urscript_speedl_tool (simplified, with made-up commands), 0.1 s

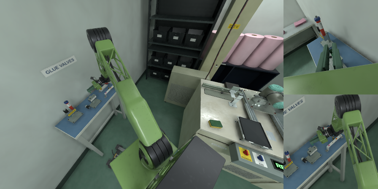R -556 678 686, -76 33 -56, -60 0 80, 11. Base. Camera 877, 0 73 69, 100 0 0

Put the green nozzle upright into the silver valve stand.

speedl(in_tool([-0.002, -0.053, 0.051, -0.70, 0.83, 0.09]), a=5)
rq_move(235)
set_base([0.000, 0.000, 0.00])
